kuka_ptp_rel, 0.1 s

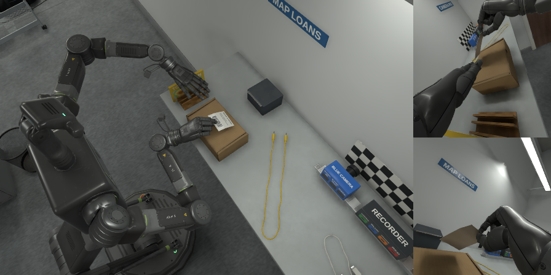R joints 48 13 -71 113 -56 -101 76, 513 -47 173, 86 -21 -47, 40 -29 87, 0, tips 16 42 122, 17 54 124, 6 45 62, -10 43 56, -22 41 51. L joints 103 54 -108 90 134 -43 -54, 531 184 110, 7 -20 -98, -35 91 -21, 30, tips 56 -104 74, 27 -144 97, 4 -154 102, -18 -144 97, -40 -122 87. Torso joints 252. Base. Camera 232 -599 1185, 19 45 -87, 82 -56 -10

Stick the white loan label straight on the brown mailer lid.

R: PTP_REL {A1 0.27, A2 -3.96, A3 0.33, A4 -5.02, A5 -2.00, A6 -1.08, A7 -0.38}
L: PTP_REL {A1 0.13, A2 0.00, A3 -0.01, A4 0.05, A5 -0.04, A6 -0.03, A7 0.11}
L: GRIP(29.5)
